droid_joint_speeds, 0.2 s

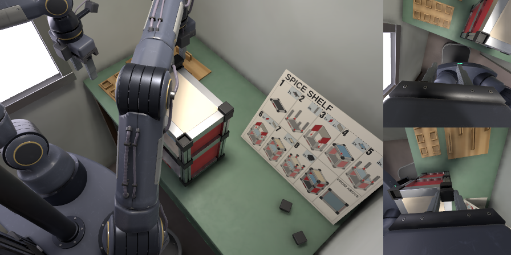R joints -43 48 -20 54 -3 90 -48, 519 28 1096, 0 0 -100, 97 -24 0, 32. L joints -10 -6 19 104 -16 92 29, 300 169 1145, 0 0 -100, 0 -100 0, 48. Torso joints 495. Base. Camera 13 -394 1746, 43 31 -85, 59 -81 0

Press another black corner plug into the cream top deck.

[-0.02, -0.03, 0.00, 0.18, -0.01, -0.15, 0.02, 0.80, 0.00, 0.00, 0.00, 0.00, 0.00, 0.00, 0.00, 0.56, 0.000, 0.000, 0.000, 0.00]
